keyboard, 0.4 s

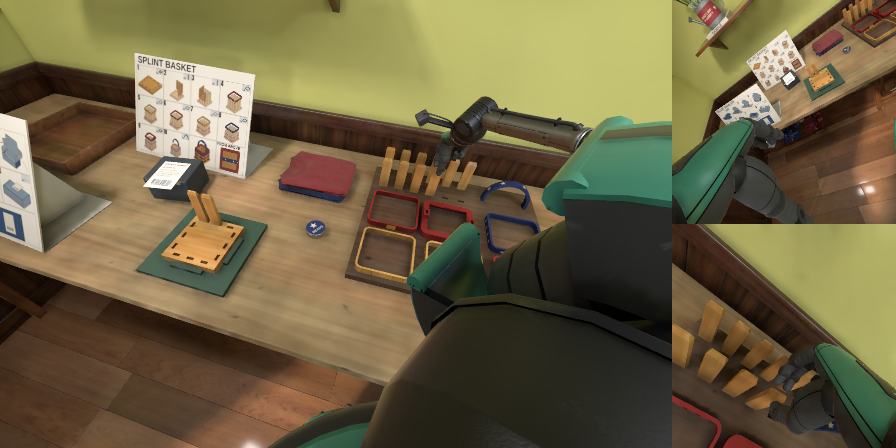R 306 448 641, 1 100 0, 27 0 96, 20, tips 15 29 124, 24 64 126, 6 64 126, -10 41 66, -21 39 60. L -561 79 -156, -1 100 -1, -9 -1 -100, 96, tips 15 12 123, 21 -106 124, 4 -106 125, -13 -107 122, -28 -104 102. Base. Head -44 45. Camera 566, 3 73 68, 100 -4 0

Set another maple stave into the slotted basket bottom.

R> f13
